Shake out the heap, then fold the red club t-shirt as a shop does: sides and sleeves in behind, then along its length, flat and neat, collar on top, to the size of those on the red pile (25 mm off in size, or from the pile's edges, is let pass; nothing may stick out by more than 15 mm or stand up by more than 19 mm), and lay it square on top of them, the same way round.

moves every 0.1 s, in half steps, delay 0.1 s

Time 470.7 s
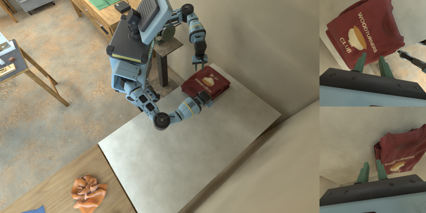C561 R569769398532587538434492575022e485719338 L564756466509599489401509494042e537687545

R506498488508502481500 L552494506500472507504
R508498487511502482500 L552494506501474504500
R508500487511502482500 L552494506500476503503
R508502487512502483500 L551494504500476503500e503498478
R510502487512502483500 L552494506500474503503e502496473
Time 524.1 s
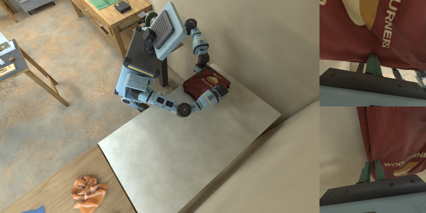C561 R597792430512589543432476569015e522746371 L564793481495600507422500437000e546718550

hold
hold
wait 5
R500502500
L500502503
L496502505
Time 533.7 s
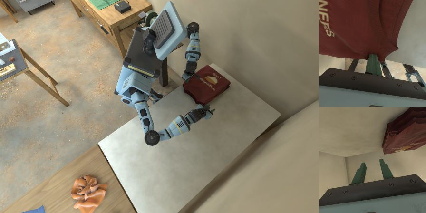C561 R577770387567550554437500578040e470749324 L538790463495600506422500437000e549715535

hold
hold
hold
hold
L511486504
L520468510
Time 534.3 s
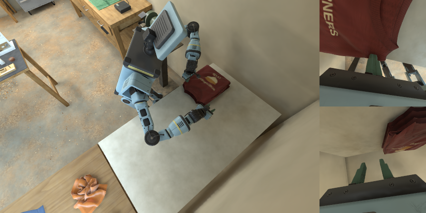C561 R577770387567550554437500578040e470749324 L540787464495600507422500437000e549714535

L536454521
L547450529
L560462540
L566480548
L569490551
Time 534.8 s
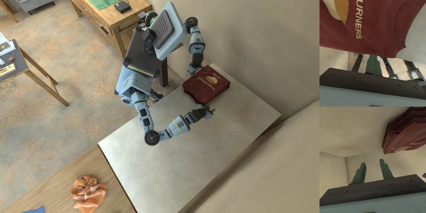C561 R577770387567550554437500578040e470749324 L555777474495600507422500437000e546711545

L570492553
L568494554
L567496555e490502530
L567498555e489498528
L567500555499500498500e493504520
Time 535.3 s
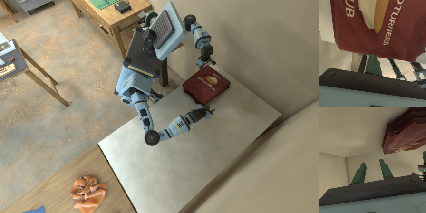C561 R577770387567550554437500578040e470749324 L574776489495600507422500437000e544712554

L567506555501500494500e493508520
L565516553501500492500e495510516
L551518541501500492500e495510514
L537514529501500492500e496506511
L519508516e500504503
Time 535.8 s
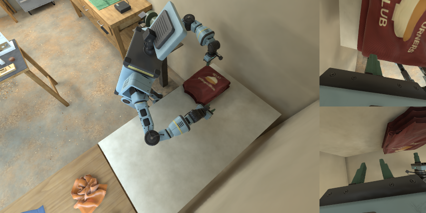C561 R577770387567550554437500578040e470749324 L587780500500600507422505437000e542714559

Le500500500
hold
hold
L500502500
L500506500
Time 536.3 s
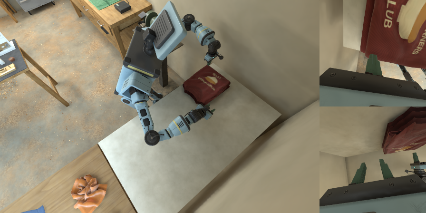C561 R577770387567550554437500578040e470749324 L588780501501600508422505437000e542714559

L500510500
L499512498
L499510498
L498510501
L498510501
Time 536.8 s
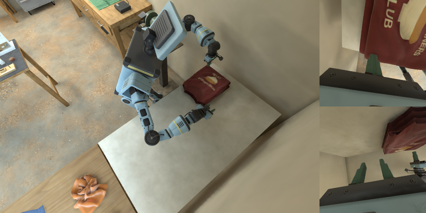C561 R577770387567550554437500578040e470749324 L588783500501600508422505437000e543715559

L500512500
L500512500
L500512500
L498512501
L498512501
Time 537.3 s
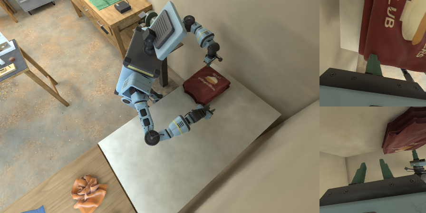C561 R577770387567550554437500578040e470749324 L588786501501600508422505437000e543717559

L500510500
L500510500
L500510500
L500512500
L500512500
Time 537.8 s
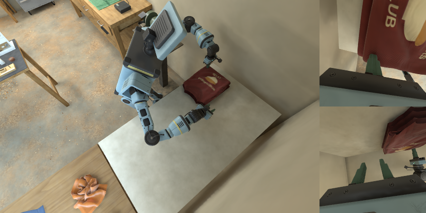C561 R577770387567550554437500578040e470749324 L587789501501600507422505437000e543719559

L498512501
L498510501
L500510500
L500512500
L500512500
